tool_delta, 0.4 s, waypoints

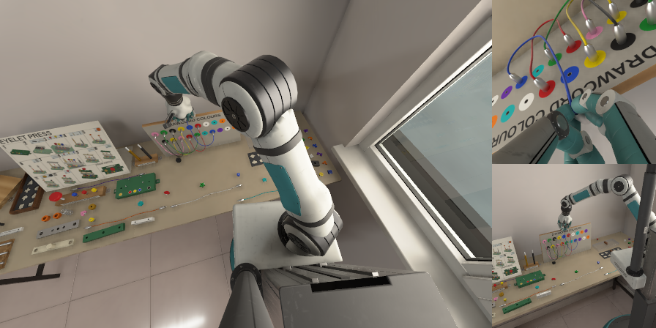R -280 566 552, -9 95 29, -29 -30 91, 28, tips 0 28 100, 8 -1 144, 12 14 146, -13 15 146, -8 -1 144. Base. Camera 837, 0 88 48, 100 0 0

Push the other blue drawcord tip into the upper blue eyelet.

R500498501500500500485t500500500i482503487m493499495r506495496l518503487 B500500500
